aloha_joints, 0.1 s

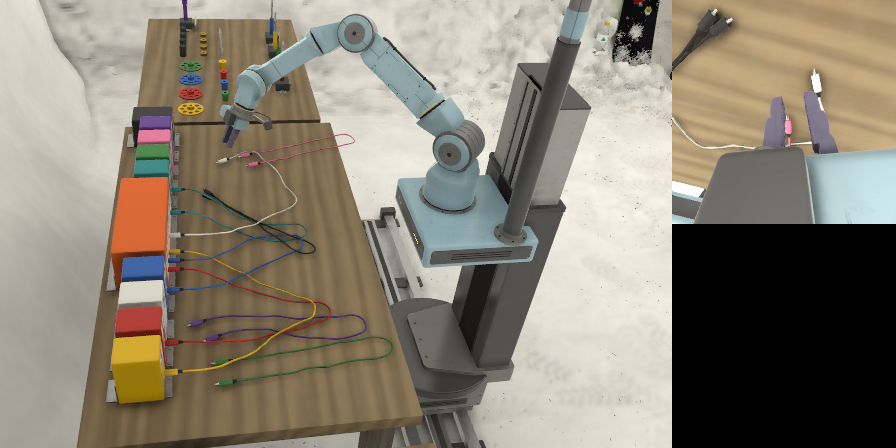R joints 43 51 28 82 -14 39 -58, 671 -234 96, 39 17 -91, 41 -91 0, 21. Torso joints 539. Base. Camera 721 1466 1138, -18 -77 -62, -98 17 7
[0.744, 0.897, 0.490, 1.438, -0.241, 0.678, -1.019, 0.29, 0.539, 0.000, 0.000, 0.000]

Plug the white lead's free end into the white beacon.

[0.830, 0.926, 0.528, 1.394, -0.270, 0.754, -1.151, 0.29, 0.539, 0.000, 0.000, 0.000]
